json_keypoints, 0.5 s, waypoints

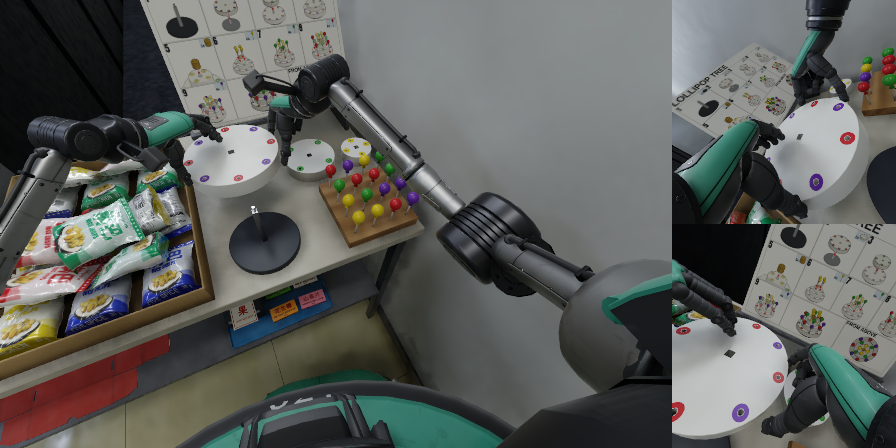R 616 2 124, -6 29 -96, 98 21 0, 58, tips 15 -3 124, 15 96 126, 6 44 75, -10 40 66, -22 39 59. L 588 153 138, 26 -17 -95, -78 54 -31, 94, tips 14 10 123, 21 -99 125, 4 -99 125, -12 -99 122, -28 -98 105. Base. Camera 110 -16 524, 56 -13 -82, -21 -98 2
{"right": {"points": [623.3, -32.7, 238.4, 577.7, -6.5, 123.7, 654.0, 9.8, 123.6], "thumb": [15.3, -3.2, 124.1], "index": [15.2, 95.9, 125.5], "middle": [6.0, 43.7, 74.6], "ring": [-9.9, 40.0, 66.5], "little": [-21.5, 38.8, 59.2]}, "left": {"points": [557.6, 173.4, 251.9, 543.8, 184.3, 120.2, 633.0, 122.6, 155.1], "thumb": [13.8, 10.4, 123.0], "index": [21.0, -98.6, 125.4], "middle": [4.1, -98.5, 125.2], "ring": [-12.4, -99.0, 121.5], "little": [-28.2, -98.4, 105.0]}, "base": [0.0, 0.0, 0.000]}

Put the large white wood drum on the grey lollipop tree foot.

{"right": {"points": [619.0, -23.2, 239.8, 579.5, 4.2, 125.4, 640.7, 19.8, 125.4], "index": [24.3, 81.8, 127.5], "middle": [6.0, 42.9, 74.1], "ring": [-9.9, 40.0, 66.6], "little": [-21.4, 38.7, 59.0]}, "left": {"points": [558.3, 169.3, 254.7, 551.4, 173.8, 125.0, 629.4, 121.0, 157.3], "thumb": [25.7, -21.1, 126.1], "index": [21.0, -99.2, 125.4], "middle": [4.1, -98.3, 125.2], "ring": [-12.5, -99.3, 121.6]}}
